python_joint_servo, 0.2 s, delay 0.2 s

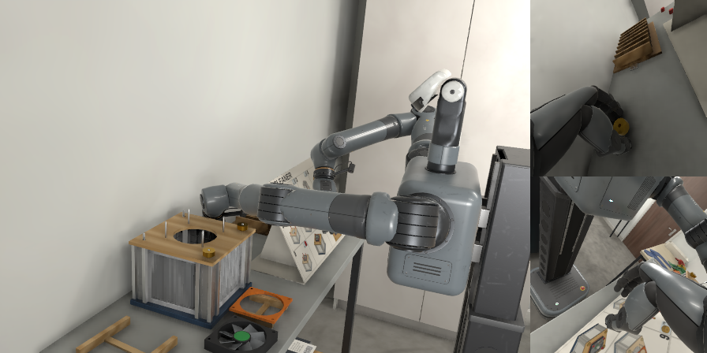R joints 87 107 -85 142 138 -62 -71, 336 -196 135, 0 0 -100, -34 94 0, 44, tips 17 16 123, 26 77 124, 6 77 124, -13 40 66. L joints 88 13 -91 52 108 -38 -16, 668 -143 18, 0 0 -100, -43 90 0, 44, tips 17 -16 124, 26 -77 125, 6 -77 124, -13 -40 67. Torso joints 629. Base. Camera 61 1182 697, 32 -90 -29, -94 -35 6
right.servo_j([1.527, 1.875, -1.477, 2.483, 2.415, -1.081, -1.242])
right.gripper.move(0.044)
right.move_thumb(0.017, 0.016, 0.123)
right.move_index(0.026, 0.077, 0.124)
right.move_middle(0.006, 0.077, 0.124)
right.move_ring(-0.013, 0.040, 0.066)
left.servo_j([1.527, 0.223, -1.583, 0.902, 1.886, -0.659, -0.273])
left.gripper.move(0.044)
left.move_thumb(0.017, -0.016, 0.124)
left.move_index(0.026, -0.077, 0.125)
left.move_middle(0.006, -0.077, 0.124)
left.move_ring(-0.013, -0.040, 0.067)
torso.move(0.629)
base.move(0.000, 0.000, 0.000)

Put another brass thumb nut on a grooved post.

right.gripper.move(0.045)
right.move_thumb(0.016, 0.016, 0.123)
left.servo_j([1.527, 0.224, -1.583, 0.903, 1.886, -0.659, -0.273])
left.gripper.move(0.035)
left.move_thumb(0.017, -0.021, 0.124)
left.move_index(0.026, -0.072, 0.125)
left.move_middle(0.006, -0.073, 0.124)
